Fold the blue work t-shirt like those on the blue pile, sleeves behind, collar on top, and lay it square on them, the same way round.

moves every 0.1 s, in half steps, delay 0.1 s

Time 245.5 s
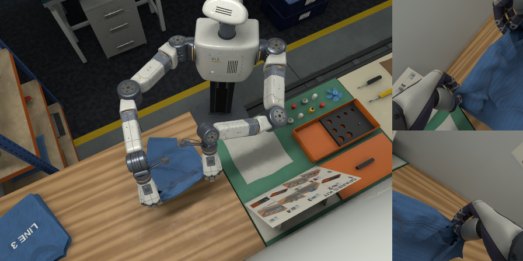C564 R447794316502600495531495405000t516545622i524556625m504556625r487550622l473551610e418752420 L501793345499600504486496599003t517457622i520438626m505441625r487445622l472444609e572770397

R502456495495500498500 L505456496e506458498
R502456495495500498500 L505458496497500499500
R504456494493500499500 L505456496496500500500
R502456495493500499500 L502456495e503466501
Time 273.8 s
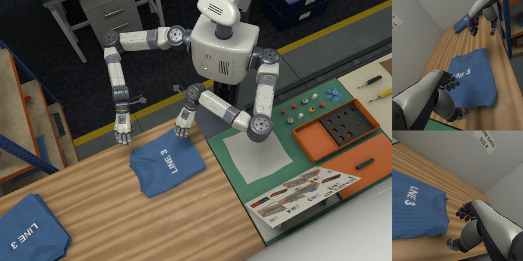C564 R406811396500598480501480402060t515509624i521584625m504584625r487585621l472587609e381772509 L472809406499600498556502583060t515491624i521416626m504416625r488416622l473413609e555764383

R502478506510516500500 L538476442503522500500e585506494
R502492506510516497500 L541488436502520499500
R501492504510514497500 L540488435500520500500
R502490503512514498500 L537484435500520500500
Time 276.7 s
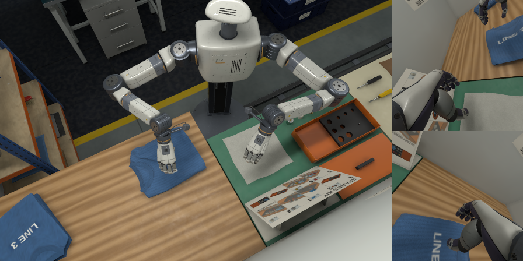C564 R465804358500600500516500401060t515509624i521584625m504584625r487585621l472587609e396769440 L554799371500600499551501586060t515491624i521416626m504416625r488416622l473413610e638764425

B500500579
B500500575
B500500571
B500500563
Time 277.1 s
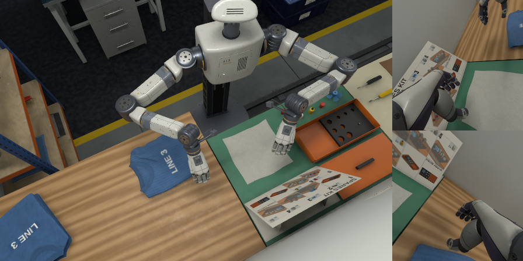C564 R499804349500600500538500408060t515509624i521584625m504584625r487585621l472587609e414769412 L583799382500600499530501595060t515491624i521416626m504416625r488416622l473413610e653764454

B500500555
B500500545
B500500536
B500500524
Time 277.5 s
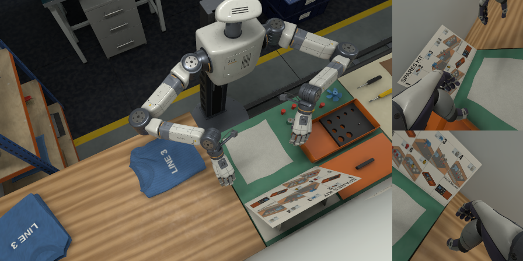C564 R524804347500600500553500415060t515509624i521584625m504584625r487585621l472587609e433769393 L602799393500600499514501599060t515491624i521416626m504416625r488416622l473413610e660764478

B500500514
hold
hold
hold
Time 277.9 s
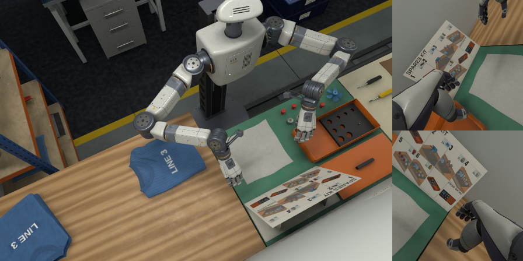C564 R528804347500600500555500416060t515509624i521584625m504584625r487585621l472587609e435769390 L604799395500600499512501599060t515491624i521416626m504416625r488416622l473413610e661764482

hold
hold
Ri500501500
Rt516509501i501510499m500505501r500501500
Rt542529495i502528494m500517502r500511500l499503499
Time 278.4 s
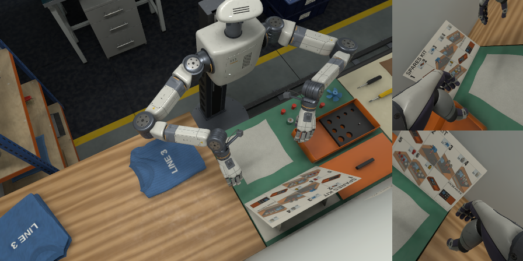C564 R528804347500600500555500416060t516509624i521585625m504584625r487585621l472587609e435769390 L604799394500600499512501599060t515491624i521416626m504416625r488416622l473413610e661764482

Rt553552478i504544484m500543495r499527498l496513495
Rt536567461i505544476m500558479r497542488l492522489
Rt497568455i503525483m501541481r496544478l490527482
Rt483544469i502510491r497529481l492522482
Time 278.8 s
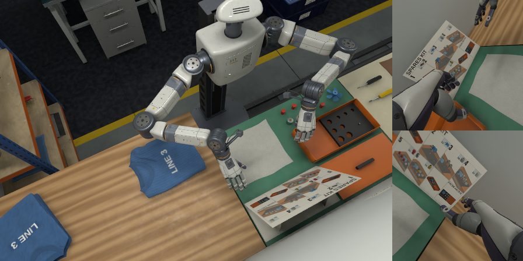C564 R528804347500600500555500416050t575572595i525635605m504639615r485623615l466605601e435769390 L604799394500600499512501599060t515491624i521416626m504416625r488416622l473413610e661764482

Rt485518488i501506494m500509491r498513489
Rt492504500r499505495
Rl500501498 E498500
E482496
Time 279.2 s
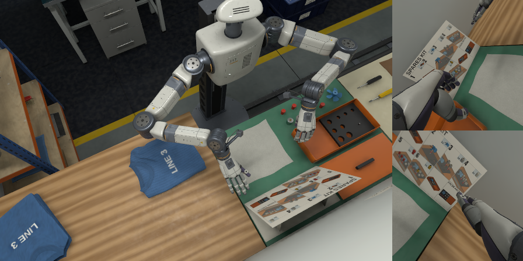C564 R528804347500600500555500416030t557603575i527644597m504653603r482644598l460622586e435769390 L604799394500600499512501599060t515491624i521416626m504416625r488416622l473413610e661764482

Rt499501499 E453488
Rt501500499 E418478
Rt501500499 E389470
Rt500500499 E371465
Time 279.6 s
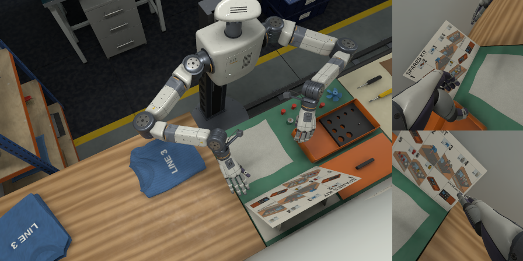C564 R528804347500600500555500416030t556604575i527644597m504653602r482645597l460622585e435769390 L604799394500600499512501599060t515491624i521416626m504416625r488416622l473413610e661764482

E370465
E386469
E417477
hold
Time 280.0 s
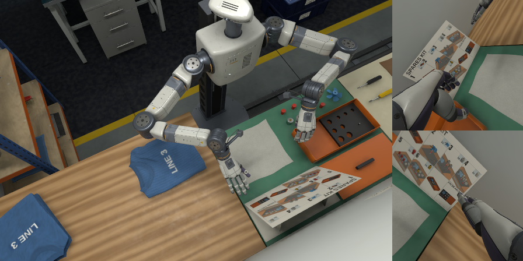C564 R528804347500600500555500416030t556604574i527644597m504653602r482645597l460622585e435769390 L604799394500600499512501599060t515491624i521416626m504416625r488416622l473413610e661764482

hold
hold
hold
hold
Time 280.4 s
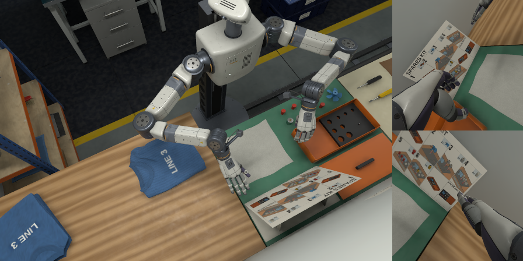C564 R528804347500600500555500416030t556604574i527644597m504653602r482645597l460622585e435769390 L604799394500600499512501599060t515491624i521416626m504416625r488416622l473413610e661764482

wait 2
R490502487500504500500 L500492500
R482504476499510498500 L500484500
R475506466499512496500 L500480500
R473506463499514496500 L500480500
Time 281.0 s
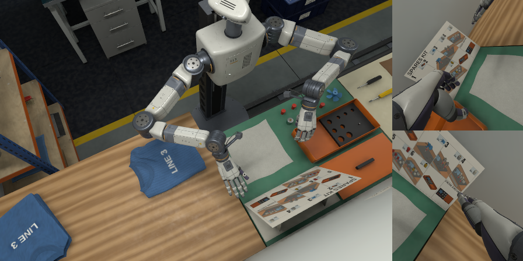C564 R526804344501600500551499414030t556604574i527644597m504653602r482645597l460622585e435769391 L604797394500600499512501599060t515491624i521416626m504416625r488416622l473413610e661763482

R469506458499514496500 L500480500
R466506458499516498500 L500480500
R462508456498516497500 L500480500
R458508454498516497500 L500480500
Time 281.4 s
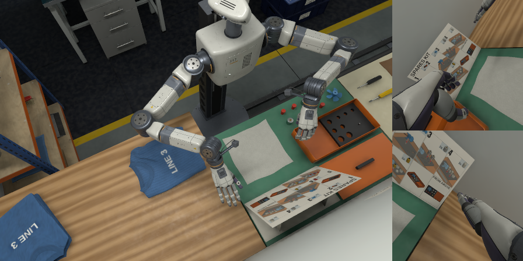C564 R519805336503600499542498409030t556604574i527644597m504653602r482645597l460622585e432770392 L604793395500600499512501599060t515491624i521416626m504416625r488416622l473413610e660762481

R451508451498518497500 L500480500
R449506451496518498500 L497480500
R443508450496520498500 L500480500
R440508450495520496500 L500480500
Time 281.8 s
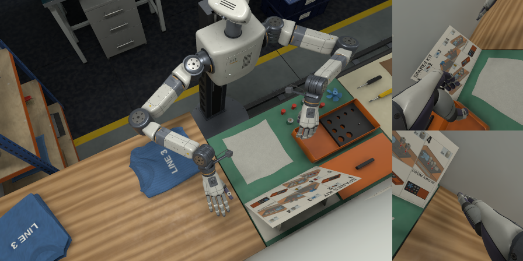C564 R510807326505600497531495405030t556604574i527644597m504653602r482645597l460622585e430770395 L604789394500600499512501599060t515491624i521416626m504416625r488416622l473413610e660760481

R436508450495520496500 L500480500
R431508451496520498500 L500480500
R426508450496522498500 L500480500
R423508453494522499500 L500480500
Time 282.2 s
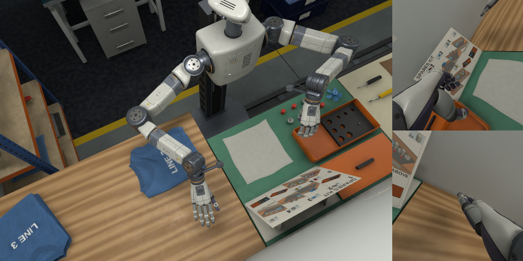C564 R497808316506600493517492402030t556604574i527644597m504653602r482645597l460622585e427769397 L604785395500600499512501599060t515491624i521416626m504416625r488416622l473413610e660758480

R419508455493522498500 L500480500
R412506456492522499500 L500480500
R406504458493522500500 L500480500
R407504462493522500500e484486515 L500480500
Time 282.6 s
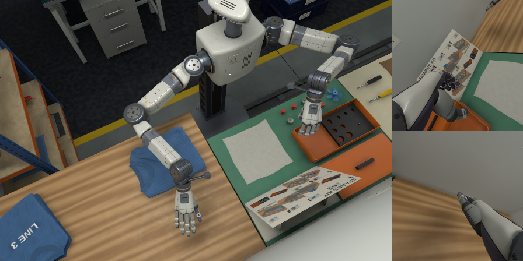C564 R480810306506599488502488401030t556604574i527644597m504653602r482645597l460622585e423769400 L604781395500600499512501599060t515491624i521416626m504416625r488416622l473413610e660756480

R402504466493522500500 L500480500
R399502468491522502500 L500480500
R394502471492522503500 L500480500
R394500474491522502500 L500480500
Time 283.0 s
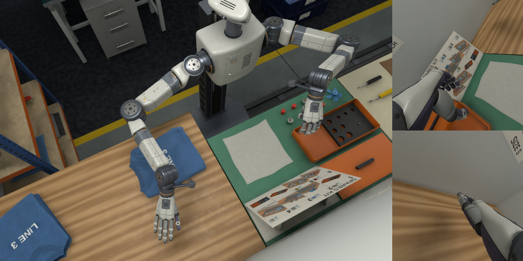C564 R460810299503598482487483402030t556604574i527644597m504653602r482645597l460622585e420767404 L604777395500600499512501599060t515491624i521416626m504416625r488416622l473413610e659754479

R392498478491522502500 L500480500
R392498483492522503500 L500480500
R390496487491520504500 L500480500e498482501
R388494491491520504500 L500480500
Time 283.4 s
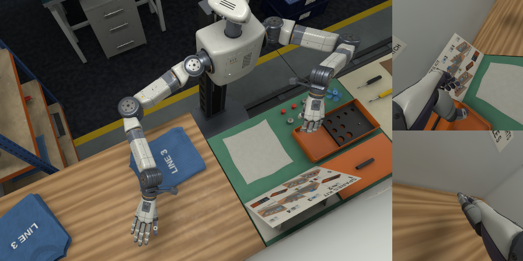C564 R438810295499597477473477406030t556604574i527644597m504653602r482645597l460622585e417765407 L604773395500600499512501599060t515491624i521416626m504416625r488416622l473413610e659753479

R390492497491520504500 L500480500
R391490501492520506500 L500480500
R391490504492520506500 L500480500
R392488508492518506500 L500480500
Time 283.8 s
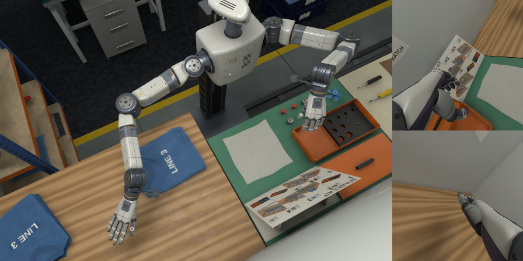C564 R416808294492596472461471412030t556604574i527644597m504653602r482645597l460622585e415764411 L604769395500600499512501599060t515491624i521416626m504416625r488416622l473413610e658750478

R392486513492518506500 L500480500
R396486515492518506500 L500480500
R399486518493516508500 L500480500
R404484519493516508500 L500480500
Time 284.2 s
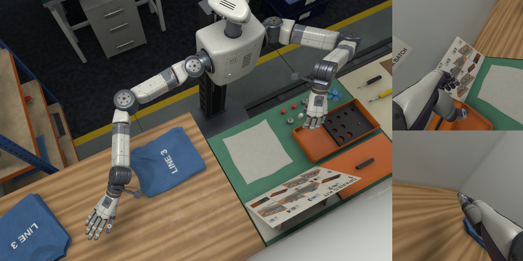C564 R394806296485594468452465420030t556604574i527644597m504653602r482645597l460622585e412762414 L604765395500600499512501599060t515491624i521416626m504416625r488416622l473413610e658748478

R407482522493516508500 L500480500
R412482523493514508500 L500480500
R415482526493512508500 L500480500
R417480526493512508500 L500480500
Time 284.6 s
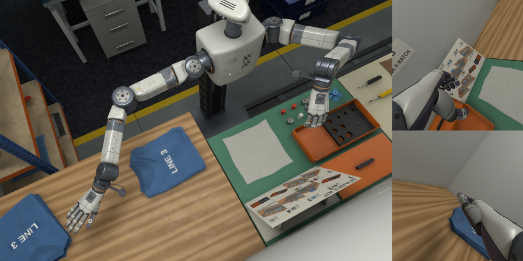C564 R376802301477591466446459427030t556604574i527644597m504653602r482645597l460622585e411760417 L604761395500600499512501599060t515491624i521416626m504416625r488416622l473413610e657746477

R424482529495512506500 L500480500
R429482528495512506500 L500480500
R436482528496512505500 L500480500
R439482525496510505500 L500480500
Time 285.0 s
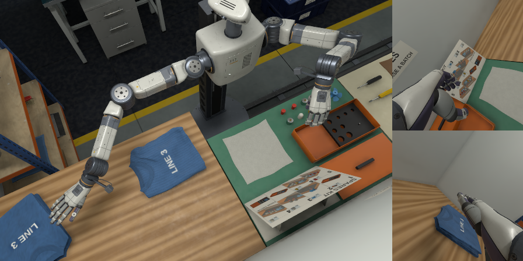C564 R360798306470589464442453433030t556604574i527644597m504653602r482645597l460622585e409758420 L604757395500600499512501599060t515491624i521416626m504416625r488416622l473413610e656744477

R445484526496508505500 L500480500
R451486524496508505500 L500482500
R471490514 L500488500
R489496506
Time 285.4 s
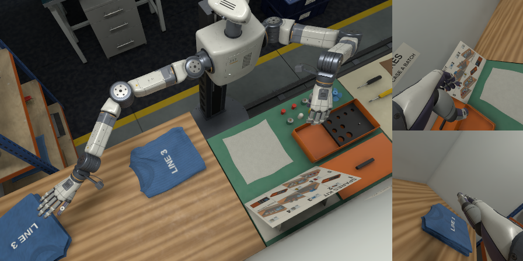C564 R350795311465587464440450437030t556604574i527644597m504653602r482645597l460622585e408757422 L604753395500600499512501599060t515491624i521416626m504416625r488416622l473413610e655742476

hold
hold
hold
hold
R500506500e497514500 L500506500
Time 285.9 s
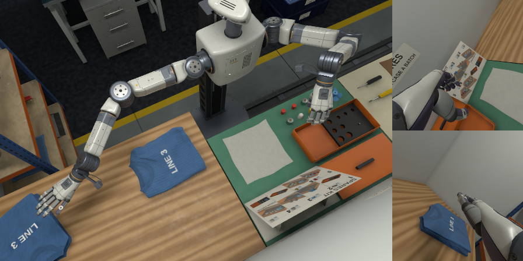C564 R349795311465587464440450438030t556604574i527644597m504653602r482645597l460622585e408757422 L604753395500600499512501599060t515491624i521416626m504416625r488416622l473413610e655742476

R500516500e498524501 L500516500e500512503
R502530499e500534500 L500530500e500526503
R500542500e500540500 L499540498e500538500
R500550500e500544500 L499550498e502548499
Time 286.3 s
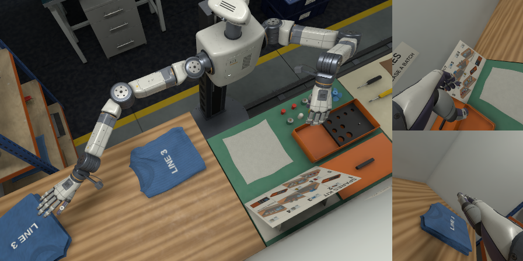C564 R349799311465587464440450438030t556604574i527644597m504653602r482645597l460622585e408763422 L604757395500600499512501599060t515491624i521416626m504416625r488416622l473413610e655746476

R499556498e500544497 L500556500e503550500
R500550500e500542497 L500550500e501546502
R502546499e500544500 L502546499e501544502
R500540500e500542500 L500540500e500542500
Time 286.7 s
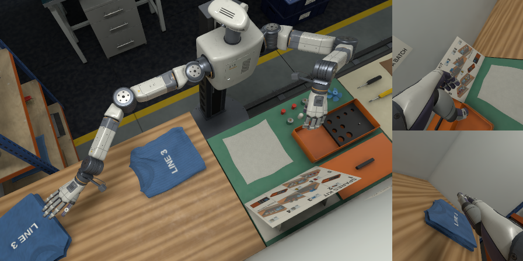C564 R349808311465587464440450438030t556604574i527644597m504653602r482645597l460622585e408769422 L604766395500600499512500599060t515491624i521416626m504416625r488416622l473413610e656754476

R500540500e500542500 L500540500e500542500
R500542500e500542500 L500540500e500542500
R500542500e500542500 L500540500e500542500
R500540500e500542500 L500540500e500542500
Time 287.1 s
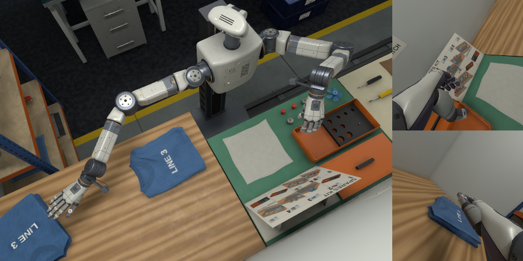C564 R349817311465587464440450438030t556604574i527644597m504653602r482645597l460622585e408778422 L604775394500600499512501599060t515491624i521416626m504416625r488416622l473413610e656762476

R500542500e500542500 L500542500e500542500
R500540500e500542500 L500542500e500542500
R502542499e500542500 L500542500e500542500
R500542500e500542500 L500542500e500542500
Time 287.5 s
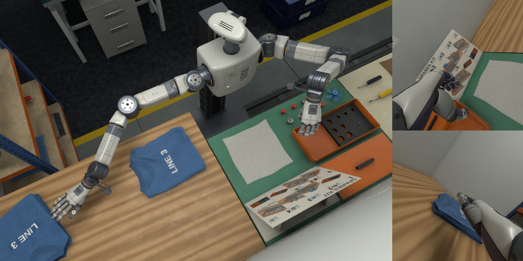C564 R349825311465587464440450438030t556604574i527644597m504653602r482645597l460622585e408786422 L604783394500600499512501599060t515491624i521416626m504416625r488416622l473413610e656771476

R500542500e500542500 L500542500e500542500
R500538500e500540500 L500538500e500540500
R500540500e500540500 L500540500e500540500
R500540500e500542500 L500540500e500540500
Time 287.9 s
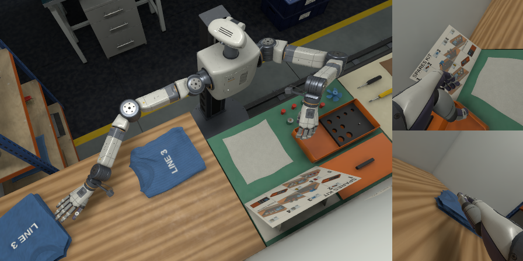C564 R349833311465587464440450438030t556604574i527644597m504653602r482645597l460622585e408794422 L604791394500600499512501599060t515491624i521416626m504416625r488416622l473413610e656779476

R500540500e500542500 L500540500e500540500
R500532500e500540503 L500532500e497536500
R500524500e500534503 L500522500e497528500
L500510500
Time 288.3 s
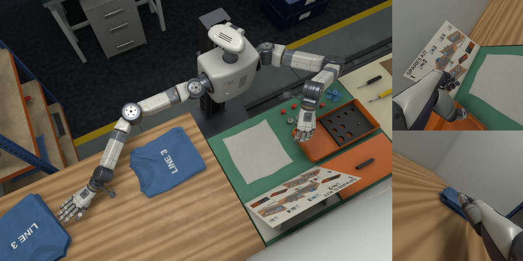C564 R349842311465587464440450438030t556604574i527644597m504653602r482645597l460622585e408805422 L604799394500600499512501599060t515491624i521416626m504416625r488416622l473413610e655788476

hold
hold
hold
hold
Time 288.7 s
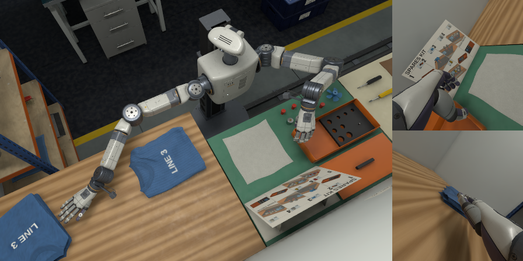C564 R349842311465587464440450438030t556604574i527644597m504653602r482645597l460622585e408805422 L604800395500600499512501599060t515491624i521416626m504416625r488416622l473413610e655789476

hold
R494508495
R486516488498500501500
R482524483
R480524483
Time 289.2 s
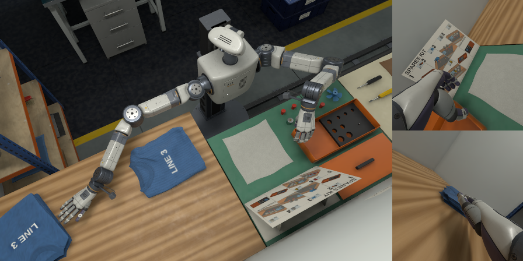C564 R348844310465586464440450438030t556604574i527644597m504653602r482645597l460622585e409806420 L604800395500600499512501599060t515491624i521416626m504416625r488416622l473413610e655789476

R481522484
R481520484500502500500
R488516487
R492510489
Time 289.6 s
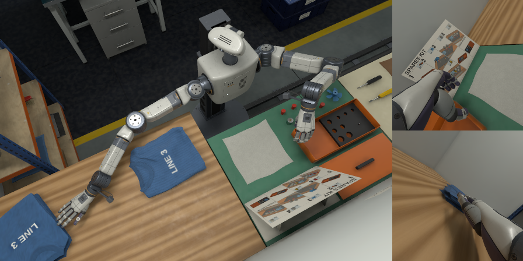C564 R344849307465586464440450438030t556604574i527644597m504653602r482645597l460622585e414811411 L604800395500600499512501599060t515491624i521416626m504416625r488416622l473413610e655789476

R492506493
R492506493
R493508490
R493508490
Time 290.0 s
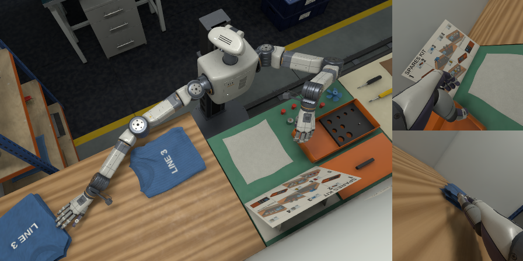C564 R342850305465586464440449438030t556604574i527644597m504653602r482645597l460622585e416813408 L604800395500600499512501599060t515491624i521416626m504416625r488416622l473413610e655789476

R496508495
R497506500
R498506501
R500506500
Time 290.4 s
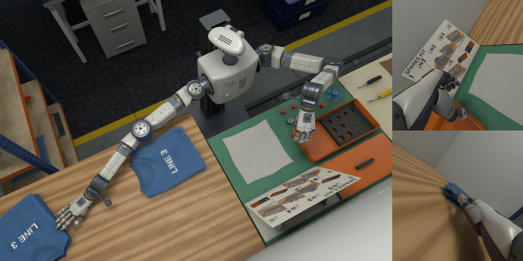C564 R341851304464586464440449438030t556604574i527644597m504653602r482645597l460622585e420815404 L604800395500600499512501599060t515491624i521416626m504416625r488416622l473413610e655789476

R502508499
R500506500
R500506500
R500506500
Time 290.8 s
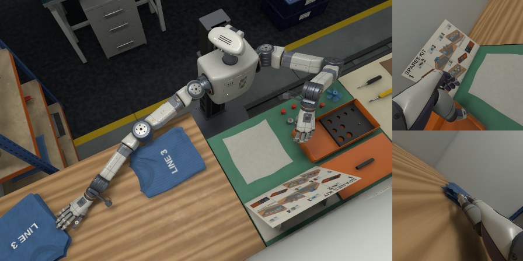C564 R342853304464586464440449438030t556604574i527644597m504654601r482645597l460622585e420816404 L604800394500600499512501599060t515491624i521416626m504416625r488416622l473413610e655789476

R500506500i500497503
hold
Ri500498501m501499502
Ri500501498
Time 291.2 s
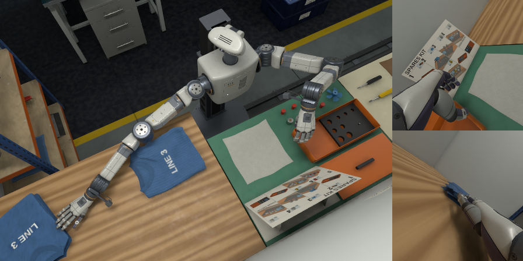C564 R341853304464586464440449439030t556604574i527643597m504654601r482645597l460622585e420816404 L604800395500600499512501599060t515491624i521416626m504416625r488416622l473413610e655789476

Ri500500499
Ri499499500m500500499
R500504500i500500501m500499500
R500506500i500500501
